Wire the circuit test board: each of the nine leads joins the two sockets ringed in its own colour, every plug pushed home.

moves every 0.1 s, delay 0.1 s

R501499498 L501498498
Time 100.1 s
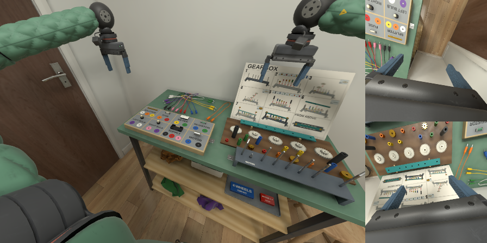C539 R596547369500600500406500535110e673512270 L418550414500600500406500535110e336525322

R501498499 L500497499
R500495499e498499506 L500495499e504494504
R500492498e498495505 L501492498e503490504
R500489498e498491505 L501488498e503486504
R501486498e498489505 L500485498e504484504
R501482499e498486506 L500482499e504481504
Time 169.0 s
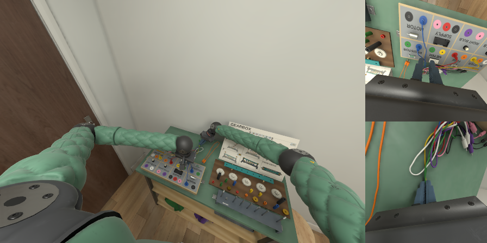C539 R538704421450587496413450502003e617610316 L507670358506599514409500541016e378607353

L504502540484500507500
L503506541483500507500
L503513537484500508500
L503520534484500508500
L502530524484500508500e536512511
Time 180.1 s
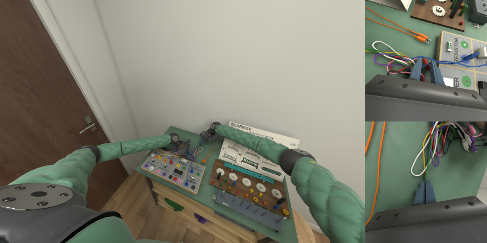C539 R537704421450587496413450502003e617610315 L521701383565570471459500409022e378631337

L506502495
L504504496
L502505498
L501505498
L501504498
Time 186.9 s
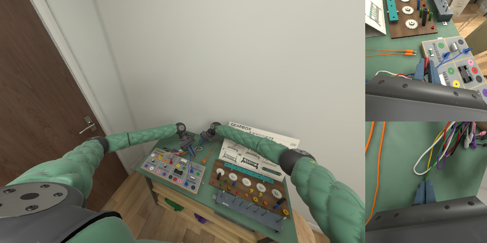C539 R537704421450587496413450502003e617610315 L521685379544570444421500438011e387625348

L489488487500520500500
L488491486500520500500
L487494486500519501500
R499498498 L487494486500519501500
L487495485500519501500
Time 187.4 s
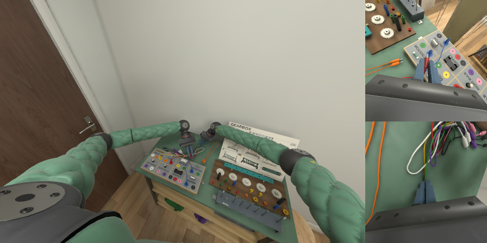C539 R537704421450587496413450502003e617610315 L514680372521570432404500471011e391622352

R499498497 L487497484500519500500
R498498496 L487497485500520500500
R498498496 L487498486500520501500
R497498496 L487499485500520501500e513495509
R497498496 L487499485500519500500e511485514
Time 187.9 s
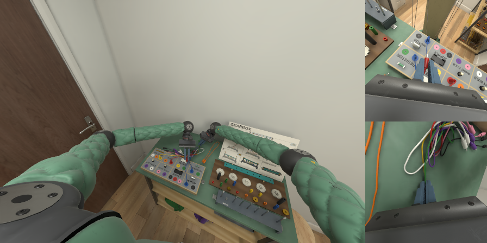C539 R536704420450587496413450502003e618610315 L507679365495570429400500507011e394621355

R496498495 L488498486500519500500e512476519
R496498495 L487499485500520500500e513471521
R497498495 L487500484500518500500e513473519
R497498496 L483500480500514501500e504484509
R497498496 L479501474500509501500e493496499
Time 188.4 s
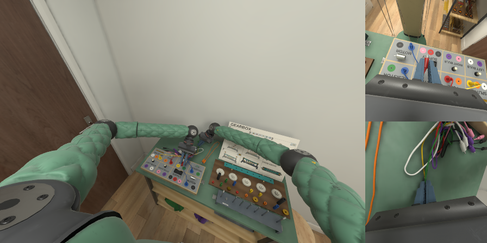C539 R534704418450587496413450502003e618610315 L498679356468570436411500545011e396606364

R497498496 L475503467500504500500e484502492
R498498496 L475504465500501500500e480503489
L478504466e483503490
R500498498 L484504472499500500500
L492502484
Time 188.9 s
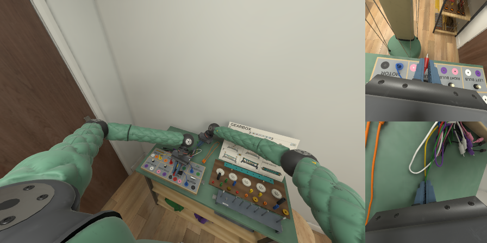C539 R533704417450587496413450502003e619610315 L487682341464570438413499550011e387606359

L498499494
hold
hold
hold
hold
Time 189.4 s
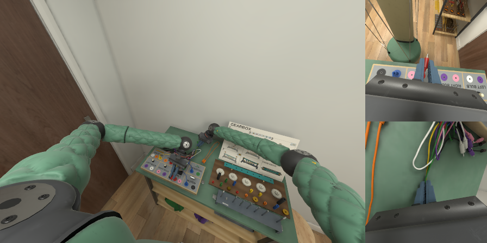C539 R533704417450587496413450502003e618610315 L485682338464569438413500550011e384607358

hold
hold
hold
hold
L501499499506500497500
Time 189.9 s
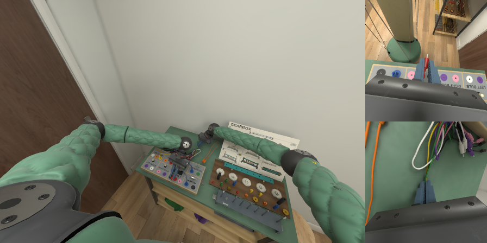C539 R533704417450587496413450502003e619610315 L485682338464569438413500550011e385607358

R500498499 L502499500512499494500
R499498498 L502499501518499491500
L502499501521499489500
L502499501523499489500
R500498498 L503500502524499488500
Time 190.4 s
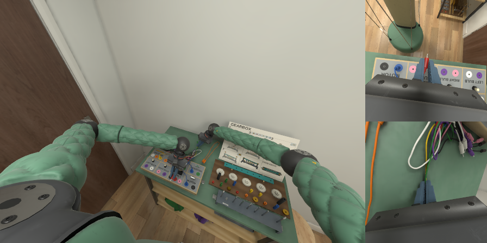C539 R532704417450587496413450502003e619610315 L485683338474586456413499549011e378603355

R499498497 L503501503524499488500
L503501502523498488500
R500499498 L503501502523498488500e482497488
R499498497 L502501503523499488500
R499498497 L503502502523499488500
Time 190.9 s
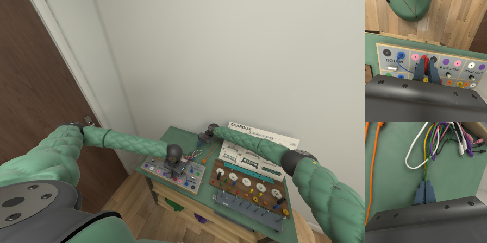C539 R532704416450587496413450502003e619610315 L487684341496600499411497545011e367601348

R499498497 L503503502523499488500
R499498497 L502503502523499488500
R499498497 L501503502524499488500e488511482
R499498497 L501503501524499488500
R499499497 L502504500523499489500
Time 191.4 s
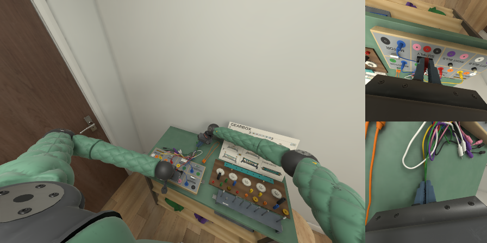C539 R531704416450587496413450502003e619610315 L488685343517590540410498543011e359605339

R499499498 L501506499519499491500
R499498498 L501507499514499493500e498511491
R499498498 L501508500508500496500
L500508499
R500498497 L500505499
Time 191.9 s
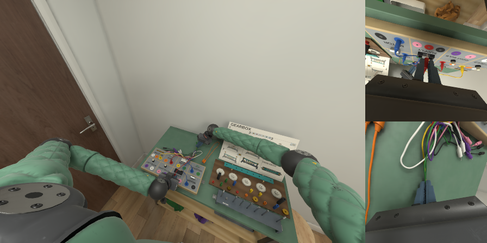C539 R531704415450587496413450502003e619611315 L489689344529570565409500541011e356612332

R499498497 L500503499
hold
hold
L501499498
hold
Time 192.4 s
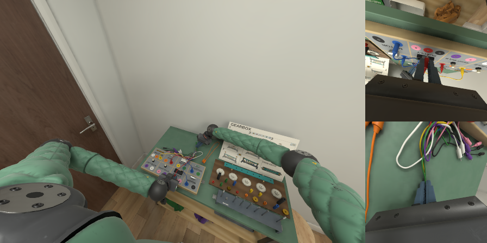C539 R530704415450587496413450502003e619611315 L489691344529570565409500541011e356613331

hold
hold
hold
hold
hold
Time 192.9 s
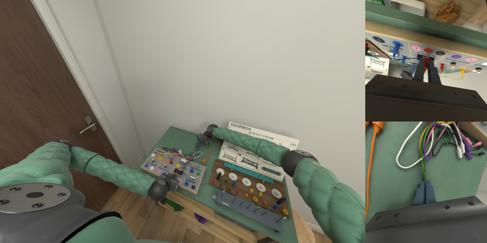C539 R530704415450587496413450502003e619611315 L489691343529570565409500541011e356613331

L500499499
L500502499
L500505499
L500506499
L500506499
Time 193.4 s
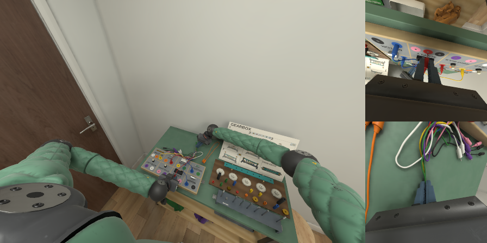C539 R530704415450587496413450502003e619611315 L489693344529570565409500541011e356614331

L500508499
L500509499
L500510499
L500511499e505502504
hold
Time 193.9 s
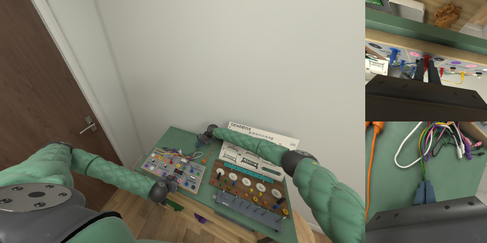C539 R530704415450587496413450502003e619611315 L489696344530569566409500541011e357615331

L500506499
hold
hold
L500503499
L500500498498500501510
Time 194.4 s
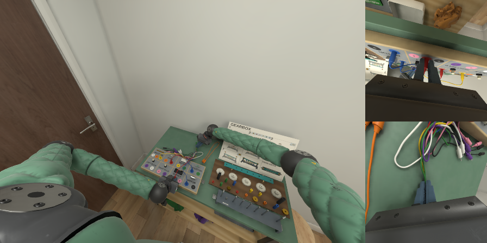C539 R530704415450587496413450502003e619611315 L489697344530569566409500541011e357615331

L500499498499500501505
hold
L500499498
L500497497
L498487493
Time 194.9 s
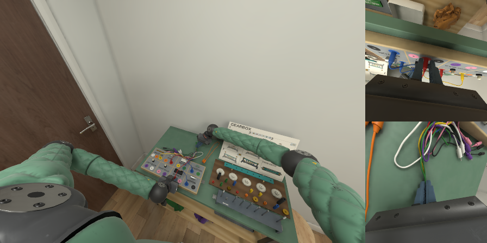C539 R530704415450587496413450502003e620611315 L488697343529570565409500541016e357615331

L496476489499501501500
L496467492494509504500
L498463497489518507500
L500464503486523509500e483453507
L502467509486524510500e488458508
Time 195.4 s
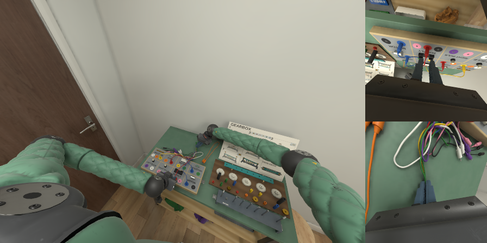C539 R530704415450587496413450502003e620611315 L487684341533577554415499553016e351604332

L504471515488524511500e498461516
L505475521489524513500e509467523
L506478526489525515500
L506482530490526516500
L506486533492526517500
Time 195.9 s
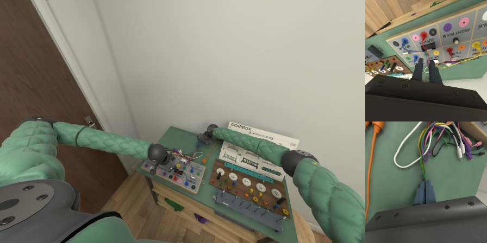C539 R531704415450587496413450502003e620611315 L488670351530594519448499586016e351585340

L506489535494527518500
L507493535496527519508
L507496536498527520500
L507500535500527520500e548493535
L507503536502527520500e551493533
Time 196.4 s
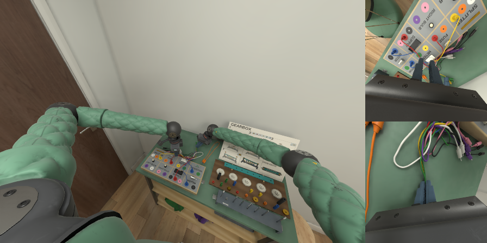C539 R530704414450587496413450502003e620610314 L491666370501600501496499600019e369579357

L506506535504526519500e548495528
L506510534506527519500
L506515531509527518500
L506520528511527517500
L505525523512527516500
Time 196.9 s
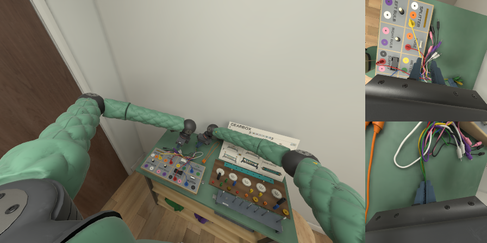C539 R530704414450587496413450502003e619610314 L494671390469594516546500589024e393575371

L504530517514527515500e537506512
L503534511514525512500
L503538506513522510500
L502538502509515506500
L501534499504507502500
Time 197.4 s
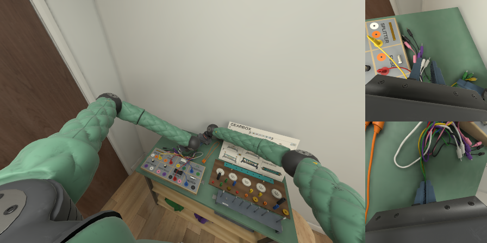C539 R530704414450587496413450502003e619610314 L495688399462576553582501558024e409579377

L500524499502502500500
L500511498
L501501498
hold
hold
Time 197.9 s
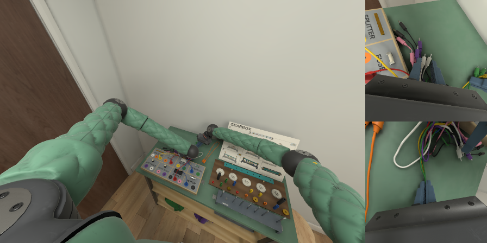C539 R530704414450587496413450502003e619610314 L496699400464573558585500552024e412585376

hold
hold
L495501502500501500492
L491504504
L492505505500502500500
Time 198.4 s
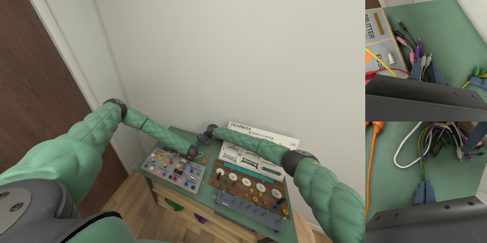C539 R529704414450587496413450502003e619610314 L495699400465573559586500552024e411585376

L496505505e503500501
L498503502
L501502500500500500507
L502501499
L503500500500500500508
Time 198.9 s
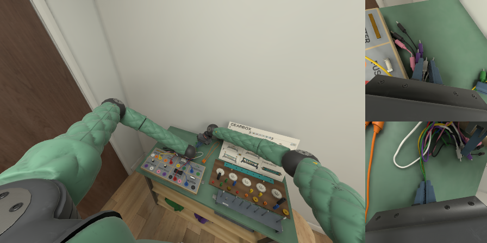C539 R530704414450587496413450502003e619610314 L493702403466573559586500550023e411585376

L504500501
L504500501
L503498499
L501495497499500501486
L500494495
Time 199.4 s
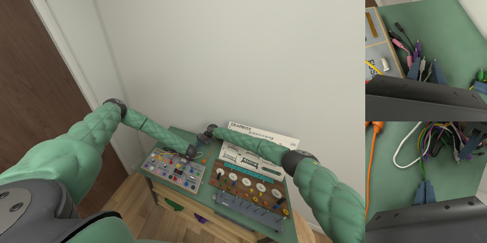C539 R530704414450587496413450502003e619610314 L494702403466573559586499550030e412585376

L498494494500500500500
L498495495
hold
hold
hold
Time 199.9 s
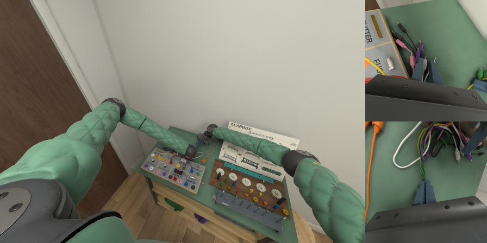C539 R530704414450587496413450502003e619610314 L493700402466573559586500550016e411585376

hold
L499502499499497499497
L498506500498495498500
L499507500498496499500
L500506499
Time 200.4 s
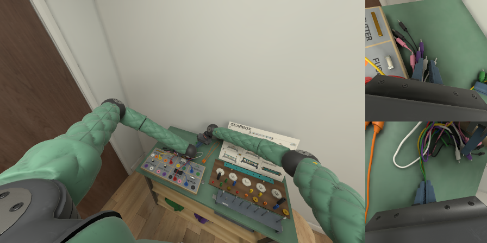C539 R530704414450587496413450502003e619610314 L493702402465575556584500554013e410586376

L500506499
L500507499500501500488
L501507499
hold
hold
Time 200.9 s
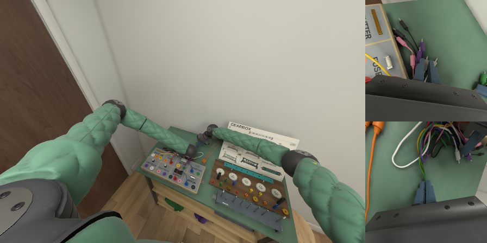C539 R530704415450587496413450502003e619611315 L493703403464574556584499555010e411587376

hold
hold
L502504499498501500510
L502502500498501500512
L503502500
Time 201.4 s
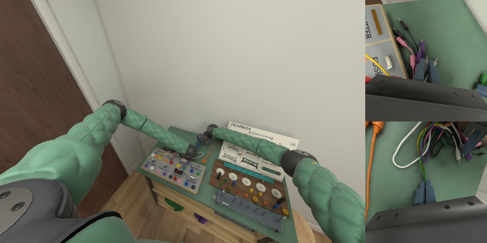C539 R530704415450587496413450502003e619611315 L493702403463574556584500555018e412587377

L503504502499500499503
L501505501499500500500
L499506501499500501497
L498507500
L497508499499500500476
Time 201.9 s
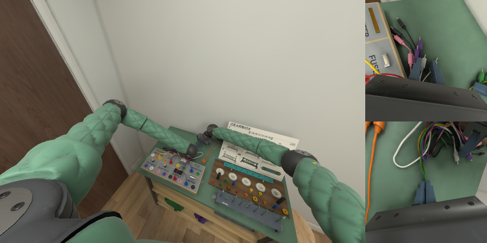C539 R530704415450587496413450502003e618611315 L494702403464575556584499555024e411587377

L496508498
L501499499500500500500
hold
hold
hold
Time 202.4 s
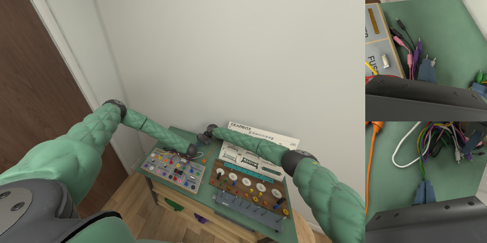C539 R530704414450587496413450502003e619610314 L494702403465575556584498555000e411587376

hold
hold
hold
hold
hold
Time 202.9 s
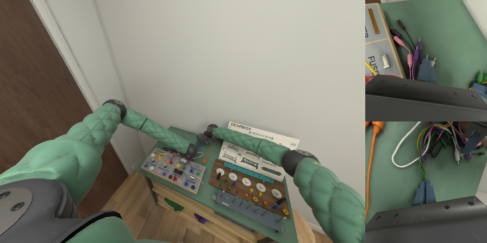C539 R530704414450587496413450502003e619610314 L494702403465575556584498555000e411587376

L501497501500505500500
L502496503499509500500
L503497504499510501500
L504499504499510501500
L503501502
